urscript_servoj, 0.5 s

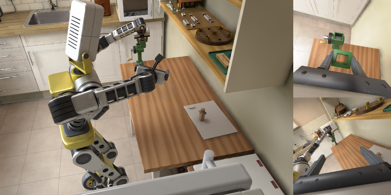R joints 37 139 -22 125 24 51 -66, 323 -225 1292, 50 81 -30, 80 -56 -20, 110. L joints 77 53 -54 73 -139 103 79, 552 507 1066, 23 50 -84, 96 -28 10, 51. Torso joints 412. Base. Camera -44 -1069 1854, 29 73 -62, 92 -38 -2
servoj([0.6529, 2.4222, -0.3777, 2.1815, 0.4223, 0.8927, -1.1564]) # right
rq_move(0) # right
servoj([1.3517, 0.9300, -0.9367, 1.2746, -2.4320, 1.7974, 1.3828]) # left
rq_move(136) # left
set_torso([0.412])
set_base([0.000, 0.000, 0.0000])

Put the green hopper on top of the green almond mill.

servoj([0.6532, 2.4226, -0.3772, 2.1808, 0.4226, 0.8936, -1.1556]) # right
servoj([1.3597, 0.9562, -0.9676, 1.2008, -2.5068, 1.7177, 1.4040]) # left
rq_move(155) # left
set_base([0.000, 0.000, -0.0001])
